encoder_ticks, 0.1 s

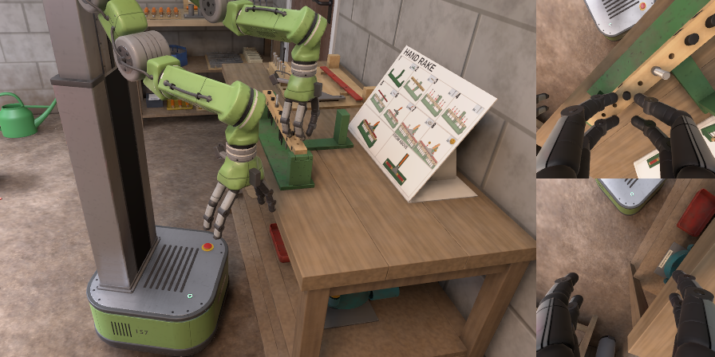R joints 35 -26 57 62 143 113 60, 368 -396 834, 0 0 -100, 67 74 0, 126, tips 18 -74 147, 18 74 147, -18 74 147, -18 -74 147. L joints -40 11 52 33 39 -114 -38, 472 -137 919, 2 -3 -100, 44 90 -2, 21, tips 19 19 146, 18 -19 147, -18 -17 146, -18 16 146. Torso joints 803. Base. Camera 495 -1123 1399, -8 84 -54, 99 12 4
2443,1750,2692,2750,3678,3328,2735,126,18,-74,147,18,74,147,-18,74,147,-18,-74,147,1591,2171,2637,2423,2487,746,1616,21,19,19,146,18,-19,147,-18,-17,146,-18,16,146,803,0,0,2048

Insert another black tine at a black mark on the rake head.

2443,1750,2692,2750,3678,3329,2735,126,18,-74,147,18,74,147,-18,74,147,-18,-74,147,1592,2166,2650,2424,2494,734,1622,29,18,23,147,18,-21,147,-18,-19,147,-18,18,146,803,0,0,2048
